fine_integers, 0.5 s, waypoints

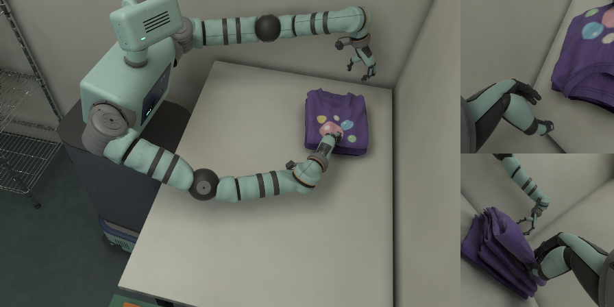R 709 90 62, 34 72 -60, 9 61 79, 4, tips 13 32 103, 18 48 104, 4 49 104. L 718 374 124, -20 15 -97, -95 20 23, 45, tips 12 -10 104, 18 -68 105, 3 -68 105. Base. Camera 676 -770 1018, -22 58 -79, 94 35 0
70917,9037,6229,3353,25721,12316,378,1271,3196,10280,1804,4776,10434,380,4892,10437,71844,37392,12438,19118,-23824,-3803,4491,1248,-1031,10408,1802,-6778,10526,327,-6785,10520,0,0,0

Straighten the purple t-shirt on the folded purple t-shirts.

71034,9294,6229,3395,25695,12426,902,1267,2754,10427,1803,5163,10531,380,5240,10537,71871,37470,12438,19119,-23825,-3802,4526,1260,-1002,10408,1793,-6705,10528,334,-6667,10518,-6,-16,1
